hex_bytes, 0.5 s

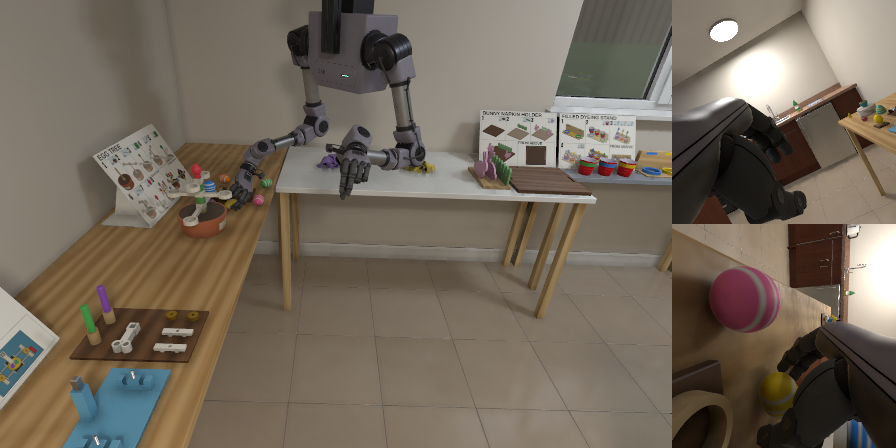R -385 707 1427, -63 71 -32, 45 0 -89, 60, tips 15 9 124, 24 84 125, 5 84 125, -11 40 66, -27 37 59. L 39 438 973, -16 77 -62, -5 62 78, 41, tips 15 -19 124, 23 -75 126, 5 -74 125, -11 -40 66, -27 -38 59. Base. Camera 733, 2 48 88, 100 -4 0

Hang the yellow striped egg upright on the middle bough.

8008008008008008008E980183F8007FA7A38008007A880180080080080080080080080080080080080093A800800800800800800800800800800800800800800800800800800
